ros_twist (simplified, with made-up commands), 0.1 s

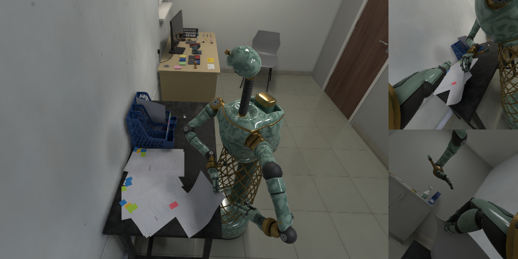R 287 177 158, 23 70 -68, 40 57 72, 0, tips 12 32 106, 17 40 105, 2 42 106. L 262 382 227, -15 -39 -91, -53 81 -26, 25, tips 46 -87 62, 22 -121 81, 4 -129 85. Camera 696 653 1102, -37 -66 -66, -88 47 2

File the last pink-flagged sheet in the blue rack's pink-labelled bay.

right_twist: {linear: {x: 0.112, y: -0.083, z: 0.191}, angular: {x: 0.31, y: 0.13, z: -0.46}}
right_gripper: {position: 0.000}
right_thumb: {thumb_x: 0.000, thumb_y: 0.000, thumb_z: 0.000}
right_index: {index_x: 0.000, index_y: 0.000, index_z: 0.000}
right_middle: {middle_x: 0.000, middle_y: 0.000, middle_z: 0.000}
left_twist: {linear: {x: 0.000, y: 0.000, z: 0.000}, angular: {x: 0.00, y: 0.00, z: 0.00}}
left_gripper: {position: 0.025}
left_thumb: {thumb_x: 0.000, thumb_y: 0.000, thumb_z: 0.000}
left_index: {index_x: 0.000, index_y: 0.000, index_z: 0.000}
left_middle: {middle_x: 0.000, middle_y: 0.000, middle_z: 0.000}
